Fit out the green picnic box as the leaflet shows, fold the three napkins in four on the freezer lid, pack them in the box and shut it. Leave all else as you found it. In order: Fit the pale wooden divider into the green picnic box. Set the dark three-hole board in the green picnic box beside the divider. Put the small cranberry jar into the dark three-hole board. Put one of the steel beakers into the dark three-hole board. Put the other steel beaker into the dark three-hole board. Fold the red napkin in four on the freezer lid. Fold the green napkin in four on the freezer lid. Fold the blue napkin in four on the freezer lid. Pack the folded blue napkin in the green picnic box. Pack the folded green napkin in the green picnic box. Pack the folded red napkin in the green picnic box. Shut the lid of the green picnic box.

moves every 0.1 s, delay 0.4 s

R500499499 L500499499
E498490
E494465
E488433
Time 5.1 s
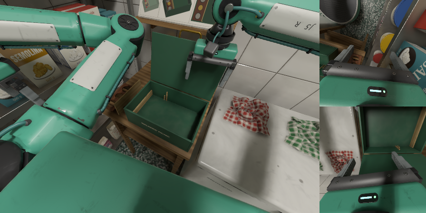C550 R542568339500600500406500533110e622524294 L392572318500600499405500533110e476537353 E520552

E484408
E483400
E485413
E490442
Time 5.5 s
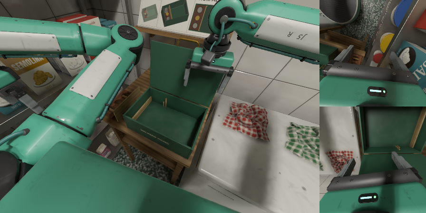C548 R541569339500600500405500532110e621525294 L391572316500600499405500532110e475538352 E519549

hold
hold
hold
hold
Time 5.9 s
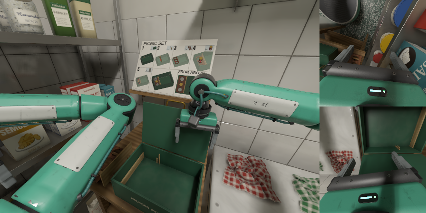C523 R533577336500600500403500525110e616534298 L385581302500600499403500524110e466546344 E515524

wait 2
E499501
E485506
E459517
E426530
E395542
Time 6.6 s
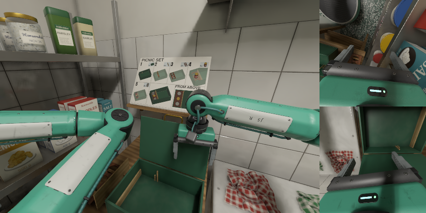C519 R532579336500600500403500524110e616535299 L384582300500600499403500523110e464547343 E514520

E374550
E365554
E370552
E388545
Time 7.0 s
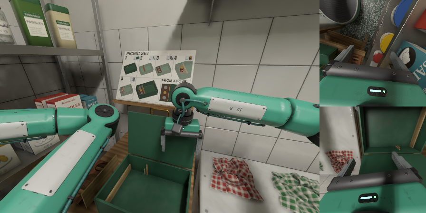C521 R521578339500600500401500514110e608534310 L378581288500600499401500513110e453547339 E509522

E418533
E453519
hold
hold
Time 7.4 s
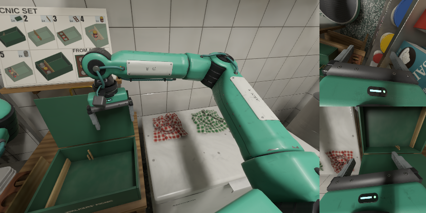C535 R454573331500600500411500454110e542529357 L366576208501600499411500454110e399542292 E474536

hold
hold
hold
hold
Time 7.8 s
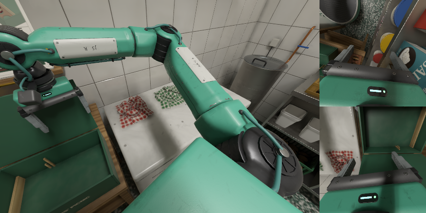C542 R429571315500600500427500432110e507527365 L377574173501600499427500432110e386540263 E458543

E503500
E518500
E543501
E574502
E604503
E629504
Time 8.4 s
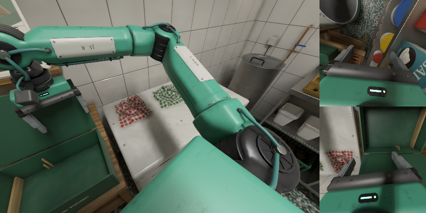C542 R428571315500600500427500432110e506527365 L378574172501600499427500431110e386539262 E457543

E647505
E656505
E655505
E646505
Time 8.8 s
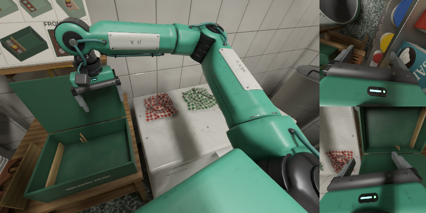C542 R460570335500600500409500459110e550527357 L365574217501600499409500459110e403539300 E477544

E629504
E604504
E573503
L500499498
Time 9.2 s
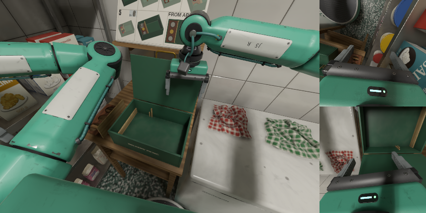C544 R534570340500600500403500526110e617526301 L386574307500600499403500525110e467539348 E516545

hold
hold
hold
hold
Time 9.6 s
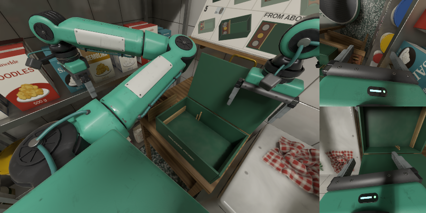C545 R577570317500600500424500564110e635526246 L429573351500600499423500564110e520539353 E541546

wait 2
B499498499
B494491494
B487479486
B480467478
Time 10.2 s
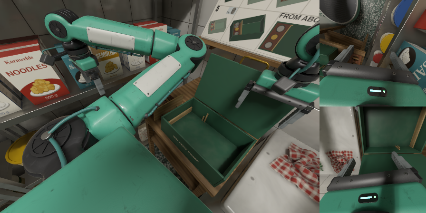C545 R580570314500600500426500567110e636526241 L433573353499600499426500567110e524539352 E543546

R503498492 B474458472
B470453468
B470453468
B473458471
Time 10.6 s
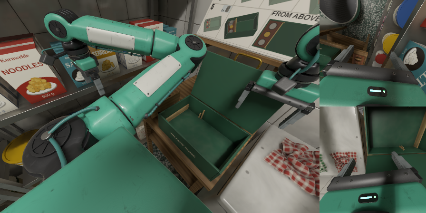C545 R580570313500600499426501567110e636526242 L434574352500600499426501567110e523538353 E543546

B479466476
B486477483
B493489492
hold
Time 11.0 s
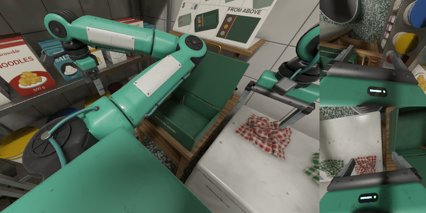C545 R580570314500600500426500567110e634526246 L433573353499600500426500567110e521538356 E543546

hold
hold
hold
hold
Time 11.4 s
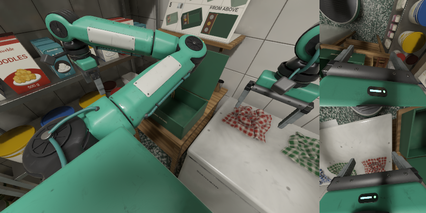C545 R580570315500600500426499567110e635526243 L433573354499600500426500567110e523539354 E543546

hold
hold
hold
R500498499 L500498499
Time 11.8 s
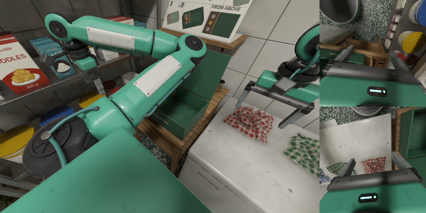C545 R580570314500600500426500567110e636526241 L433573353499600499426500567110e524539352 E543546

R500494498e500496501 L500494498e502497499
R499488498e500490501 L500488498e502490499
R499482498e500484501 L499482498e502484499
R500477499e500480501 L499477499e502481499
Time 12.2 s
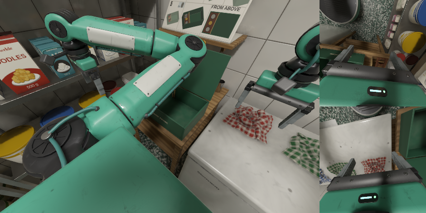C545 R580570314500600500426500567110e636526241 L433573353499600499426500567110e524539352 E543546

R500472499e499477500 L499472499e502478498
R500475498e499480500 L500475499e502480498
R500481498e500483501 L500480498e502484499
R500482499e500483501 L500481498e502484499
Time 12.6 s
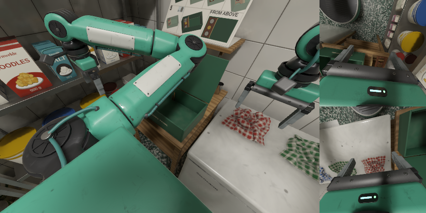C545 R580570314500600500426500567110e636527241 L433573353499600499426500567110e524540352 E543546

R500482499e500483501 L500482499e502484499
R499481498e500483501 L500481499e502483499
R499478498e500481501 L500478498e502482499
R500478499e500480501 L499479498e502482499
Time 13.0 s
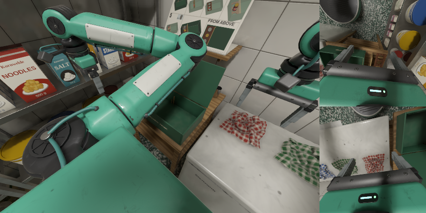C545 R580568314500600500426500567110e635526241 L433571353499600499426500567110e524539352 E543546

R500479499e500481501 L499480498e502482499
R500479499e500481501 L500479499e502481498
R500479498e500481501 L500478499e502481498
R500480498e500481501 L500480498e502483499
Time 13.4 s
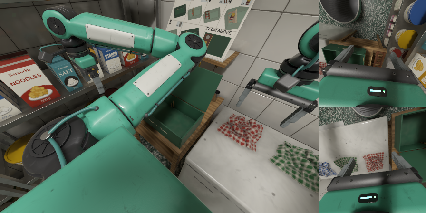C545 R580568314500600500426500567110e635527241 L433572353499600499426500567110e524539352 E543546

R500484498e501483501 L500484498e503485499
R499491499e501489501 L500490499e503491498
R499497499
hold
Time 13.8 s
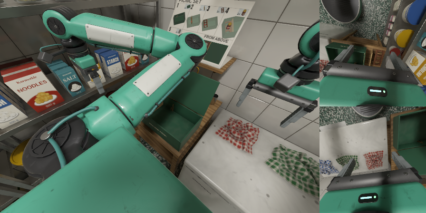C545 R580568314500600500426500567110e635527241 L433572353499600499426500567110e524539352 E543546

hold
R500498498 L499498498
hold
E495500
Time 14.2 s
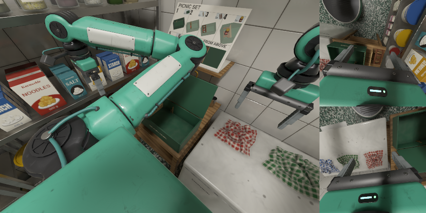C545 R580570314500600500426500567110e636526241 L433574353500600499426500567110e524539352 E543546

E474502
E442504
E410507
E391508
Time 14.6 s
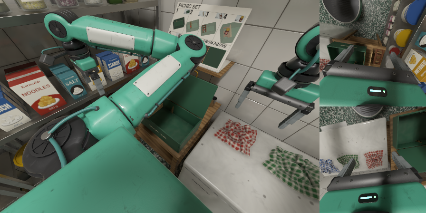C545 R580570314500600500426500567110e636526241 L433573353499600499426500567110e524538352 E543546

E391508
E411507
E444505
hold
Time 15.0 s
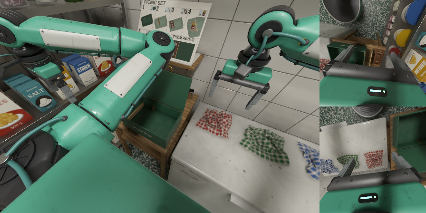C546 R556570332500600500411500545110e629526276 L404573331500600499411500545110e492538354 E528547

hold
hold
hold
hold
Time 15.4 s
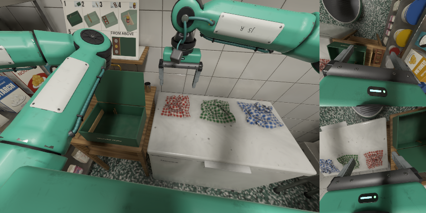C547 R519569344500600500401500512110e607525316 L377572291500600499401500512110e451538343 E508549

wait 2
L501500499
L501503500500498500500
L502506501501497499500
L503508501501496499500
L503510500500495499500e501517502
L503510496497495498500e497522502
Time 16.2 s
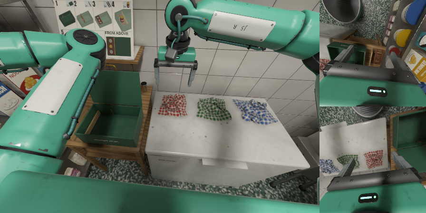C548 R515569345500600500400500509110e604525320 L375572287500600499400500508110e448538341 E506549

L501508489493496498500e496522502
L498503481489497498500e491524502
L497498474485498497500e487528502
L497493469482499496500e483531501
